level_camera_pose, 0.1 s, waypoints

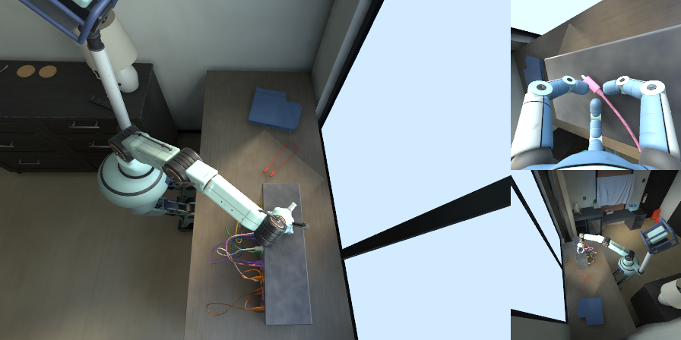R 171 956 280, 36 82 44, -55 57 -61, 24, tips 0 -20 133, 17 10 132, -17 10 133. Base. Camera 1208, 4 89 45, 100 -5 0
R543739320536582544445557439024t500500500i500500500m500500500 B500500500

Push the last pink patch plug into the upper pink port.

R543741320536582544445557439024m499501500 B500501500
